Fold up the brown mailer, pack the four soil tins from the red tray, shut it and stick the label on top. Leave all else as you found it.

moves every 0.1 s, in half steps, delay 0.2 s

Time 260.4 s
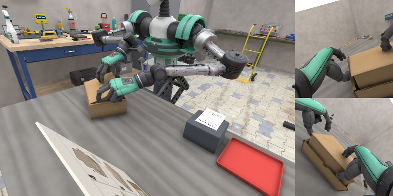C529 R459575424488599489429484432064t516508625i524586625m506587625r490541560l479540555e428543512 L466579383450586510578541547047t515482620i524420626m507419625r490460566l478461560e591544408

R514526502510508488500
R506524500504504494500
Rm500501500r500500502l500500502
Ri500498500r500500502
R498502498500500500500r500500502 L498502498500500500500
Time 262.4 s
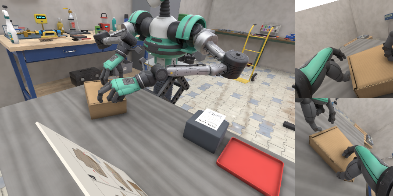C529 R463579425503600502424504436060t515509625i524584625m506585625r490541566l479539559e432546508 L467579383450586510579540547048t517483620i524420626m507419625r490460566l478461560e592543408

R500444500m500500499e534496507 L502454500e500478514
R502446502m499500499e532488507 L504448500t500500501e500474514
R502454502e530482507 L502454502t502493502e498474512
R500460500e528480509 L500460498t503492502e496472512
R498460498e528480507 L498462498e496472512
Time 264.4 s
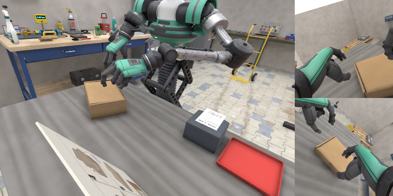C529 R471559421504600503424505436060t515509625i524584626m506585626r490541566l479539559e457543509 L474561379451586510579540547052t515487624i524420626m507419625r490460566l478461560e596533413

B485536500
B487530500
B490523500
B495513500
hold
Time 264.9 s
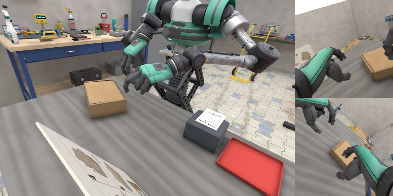C529 R490559413504600504424505436060t515509625i524584626m506585626r490541566l479539559e476543501 L494561371450586510579540547052t515487624i524420626m507419625r490460566l478461560e615533405

hold
hold
hold
hold
hold
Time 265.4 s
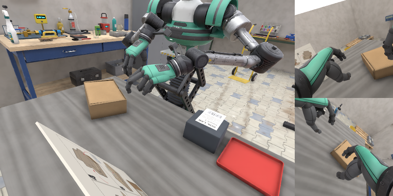C529 R491559413504600503424505436060t515509625i524584626m506585626r490541566l479539559e479543500 L494561371451586510579540547052t515487624i524420626m507419625r490460566l478461560e618533404

hold
hold
hold
hold
L546506509490490508500t500498500i500503499m500502500
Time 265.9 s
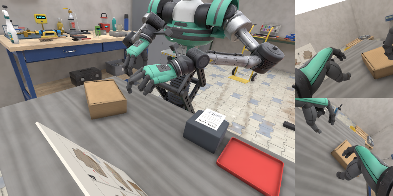C529 R492559413504600503424505436060t515509625i524584626m506585626r490541566l479539559e479543500 L495561370450586510579540547052t515487624i524420626m507419625r490460566l478461560e618533403

L588512518482484514500t500495500i500505499m500505500
L595512526480484514500i500505500
L577506526484488512500t500496500i500504500m500505500
L566508523486490510500t500497500i500504500m500504500
L566510519486488510500t500497500m500503500
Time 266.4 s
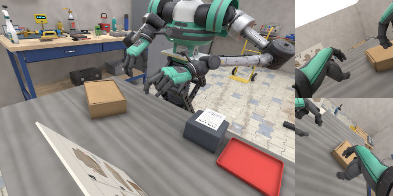C529 R492559412504600503424505435060t515509625i524584626m506585626r490541566l479539559e479543500 L510562373443582495570551549043t515483624i523425625m507424625r490460566l478461560e633530409

L574510520484486510500t500497500
L586510518482484510500t501486498i499507499m500507498r500499498l501500498
L596512520482482512500t500499500i500501500m500501500r500499500l501500500
L612516522480480514500t500491498i500504499m500505499r500500499l500500499
L626520525476476513500t499506501i501496501m500497501r500500501l500500501
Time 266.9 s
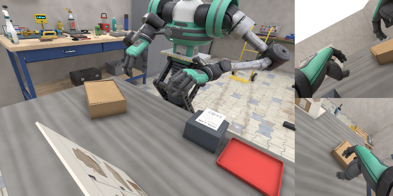C529 R492559412504600504424505436060t515509625i524584626m506585626r490541566l479539559e479543500 L529564377438575477559564549027t516473623i523432625m507431624r490460565l479461559e649537429

L634526523474474511500
L632532523474474511500
L628544519476474509500
L620554515478476508500
L600560508482480506500
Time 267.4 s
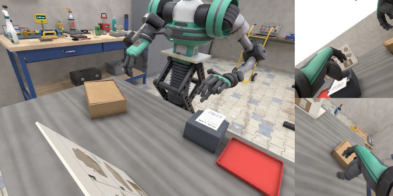C529 R492559413504600503424505436060t515509625i524584626m506585626r490541566l479539559e479543500 L561569382438560449541580544035t515478624i524428626m507428625r490460566l479461559e656544473

L576556506486484504500
L542534503492490502500e471516529
L516512500
hold
L500500500500500500500
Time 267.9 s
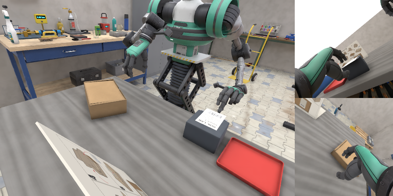C529 R492559413504600503424505436060t515509625i524584626m506585626r490541566l479539559e479543500 L580581383444550434532587538035t515479624i524428626m507428625r490460566l479461560e648547493

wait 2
L484504482t500497500i500504500m500503500
L469506463t500495500i500506500m500505500
L463504455i500506500
L465500459t500496500i500506500m500505500
L479498474t500496500i500506500m500505500
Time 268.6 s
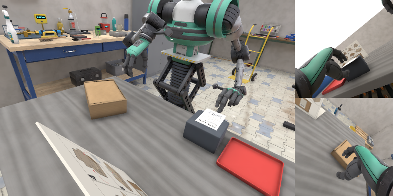C529 R492559413504600503424505436060t515509625i524584626m506585626r490541566l479539559e479543500 L577581380444550434532587538030t515476624i524431626m507431625r490460566l479461560e646550489

L492498490t500496500i500506499m500505500
Lt500496500i500506499m500505500
Lt500496500i500505500m500505500
Lt500496500i500504500m500505500
Lt500496500i500504500m500505500
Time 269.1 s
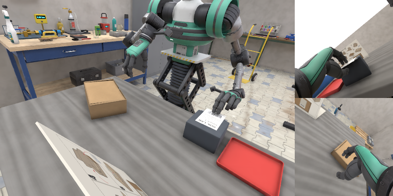C529 R492559413504600503424505436060t515509625i524584626m506585626r490541566l479539559e479543500 L573582374444550434532587538015t515470624i524441625m507439625r490460566l479461560e645554484

Lt500496500i500505500m500505500
L500496500t500496500i500505500m500505500
L496480498502500498500t500496500i499499500m500505500
L492462494504500496500t500495500m500501500
L490450490506500494500t500493497i499505498m499503498r500500499l500500499
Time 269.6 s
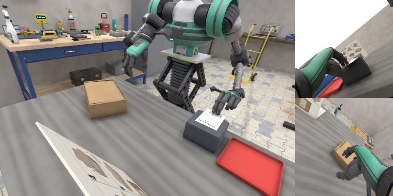C529 R492559413504600503424505436060t515509625i524584626m506585626r490541566l479539559e479543500 L573581374444550434532587538003t515464624i525447626m507446626r490460566l479461560e645554484

L490448488508500492500t501487495i498510497m499506496r500500497l500500497
L488442486510500492500t502482492i497512496m499511494l501500497
L486438484512500490500r500500497
L486434484510500490500r500500497l501499498
L488436486508500492500t502482493m499508496l501499498
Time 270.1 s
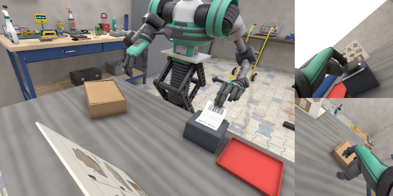C529 R492559413504600503424505436060t515509625i524584626m506585626r490541566l479539559e479543500 L570570371447557438537582544000t515460623i523450625m506449624r490460563l478461557e651549479

L492458492506500496500r500500497l500500498
L496482498l500500498
Li499510496r500499497l500500498
hold
R494500504500498500500 L496496504r500499498l500499498
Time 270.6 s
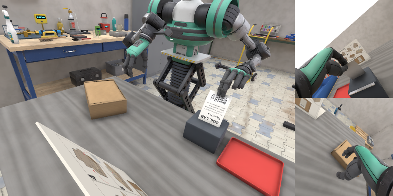C529 R492559412504600503424505436060t515509625i524584626m506585626r490541566l479539559e479543500 L568558369450564442541576549000t515460623i522449625m507450625r490460560l479460554e658542470

R466506519498484500500e463498537 L482480522
R433512537496470502500e438502573 L459464539
R409516550496460502500 L429470549498506500500i497508496m498509495r500499499l500499499
R403518554496458500500 L405488546498510502500
R401518552496456500500 L393502542500512502500
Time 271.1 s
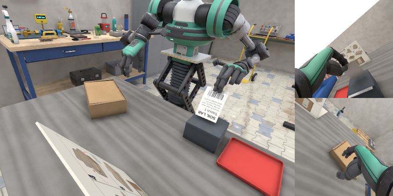C529 R485560416503600503431504428060t515509625i524584626m506585626r490541566l479539559e472543507 L564554372450564442541577549000t515460624i524450625m507449625r490459557l478459551e657543472

R403518550496456502500 L391506540500514504500
R403518552494456502500 L393506542500514504500
R405518554494458502500 L393506542498514504500
R403518554494458500500 L391504544498514502500
R405518552496458500500 L391506542500514502500
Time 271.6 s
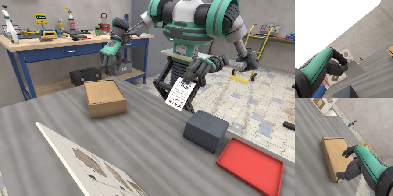C529 R460565429500600499464499407060t515509625i524584626m506585626r490541566l479539559e460542533 L538554384443562447544578544000t515460624i524450625m507449625r490458556l478458551e645557466

R415516546496462502500 L391506542500514504500e427540474
R431512537496468502500 L393506542500514504500e422536478
R462506521498480502500 L393506542500514504500e420530482
R486500508 L393506540500514504500e416526486
R500500500500500500500 L391508542500514504500e414520488
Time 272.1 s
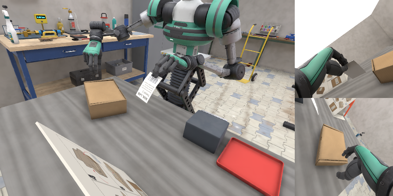C529 R437569442500600495497495400060t515509625i524584626m506585626r490541566l479539559e456538548 L509555395435560453547580538000t515460624i524450625m507449625r490458556l478458551e625568461

L391508542500512502500
L391506542500512502500
L391506542500514504500
L391508542500514504500
L395508540500514504500
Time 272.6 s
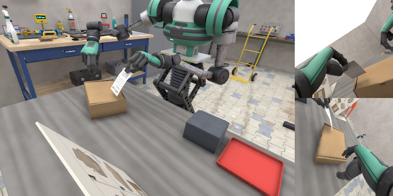C529 R436569442500600495500495400060t515509625i524584626m506585626r490541566l479539559e456538548 L481556406429558460549581532000t515460624i524450625m507449625r490458556l478458551e603574459

L407506534500512504500
L425506528500510502500t503483493i497510496r499499500e444490493
R500498500 L458506515e468492491
L486504506e490496496
hold
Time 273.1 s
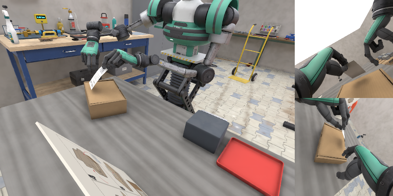C529 R436569442500600495500495400060t515509625i524584626m506585626r490541566l479539559e456538548 L455557416423556468549583526000t515460624i523450625m507449625r490458556l478458551e583572458

L502500500
hold
hold
Le504500490
Le509498472
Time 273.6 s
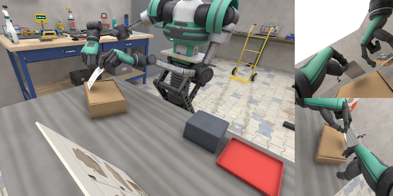C529 R436569442500600495500495400060t515509625i524584626m506585626r490541566l479539559e456538548 L453557417423556468550583526000t515460624i523450625m507450625r489457556l478458551e582572458

Le513496456
Le513494448
Le513490444
Le511486440
L502506498e513486450
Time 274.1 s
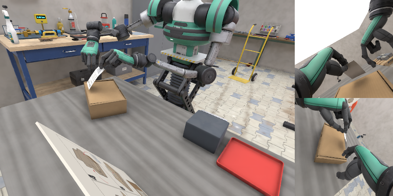C529 R436569442500600495500495400060t515509625i524584626m506585626r490541566l479539559e456538548 L453557417423556468550583526000t515460624i523450625m507450625r489457556l478458551e584571450

L508518498500498500500e515494472
L510524498500496500500e512498492
L506522500e508500498
L508520502e510502500
L518526508500500498500
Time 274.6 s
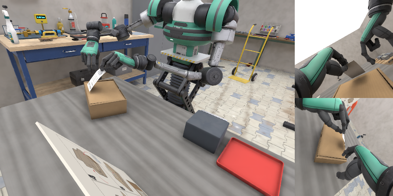C529 R436569442500600495500495400060t515509625i524584626m506585626r490541566l479539559e456538548 L454560416424556467549583527000t515460624i523450625m507450625r489457556l478458551e587569441

R504502484504498500500 L526532513502500498500
R511506456512494500500 L528536513502500498500t502483493m498508496
R515508432518490502500 L524540511500500500500e525510529
R516510422520490502500 L518542506498500502500e519508524
R516510422520490502500 L514544504498500504500e516506520
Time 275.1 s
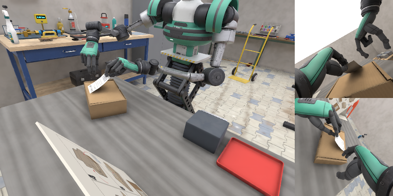C529 R436570439500600498502498400060t515509625i524584626m506585626r490541566l479539559e456538543 L459568419424557467550582527000t515460624i523450625m506450625r489457556l478458551e592571444

R516510424518490502500 L512544504498500506500e512504512
R513506442514494502500 L508532504498500506500e508500502
R507502470
L502502502
R500500502
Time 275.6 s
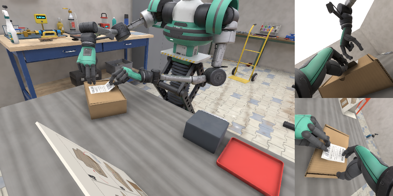C529 R440573421499599515510515402060t515509625i524584626m506585626r490541566l479539559e459532516 L463578420422553466547585526000t515460624i523450625m505450625r489457556l478458551e596572448

R500500502500498500500
hold
R502498500500500500500
hold
hold
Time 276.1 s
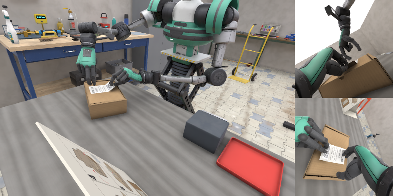C529 R440573420498599516511516402060t515509625i524584626m506585626r490541566l479539559e460532515 L463578420422553466546585526000t515460624i523450625m505450625r489457556l478458551e596572448

hold
R500500500 L502500502
hold
Li497511495m501507496
hold
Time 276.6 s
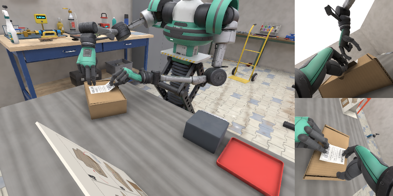C529 R440573420498599516510516402060t515509625i524584626m506585626r490541566l479539559e460532515 L463578420422553466546585526000t515460624i523450625m505450625r489457556l478458551e596572448

R500502500
R502518498
R504534496
R504538496
R502528498
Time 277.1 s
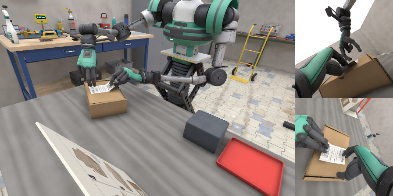C529 R441575420498599516511516402060t515509625i524584626m506585626r490541566l479539559e460532515 L463578420422553466546585526000t515460624i522450625m507450625r489457556l478458551e596572448

R508510506
R516498512i500503500
R528498517
R534502517m501502500
R528514513m500501500
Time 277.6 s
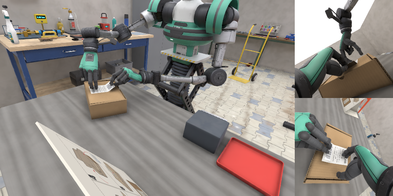C529 R443577420498599515510515402060t515509625i523585626m506584625r490541566l479539559e461534516 L463578420422553466546585526000t515460624i522450625m507450625r489457556l478458551e596572448

R514522508i500499500
R506524504
Rm501501501
Ri502500500
R504522506i502501500
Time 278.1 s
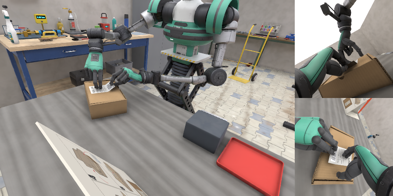C529 R447578421498599513510513401059t515509625i522584625m506583625r490541566l479539559e461537520 L463578420422553466546585526000t515460624i522450625m507450625r489457556l478458551e596572448

Rm501503501 L498498500t501487495i499508496m499505497
Ri502502501 L498496500t500496499i500503499m500502499
Rm502504502 L496492498t500501500i500499500m500499500
Ri502502501 L496490498t500501500i500498500m500499500
L496492498t500501500i500498500m500498500
L500494498t501501499i499497500m500497500
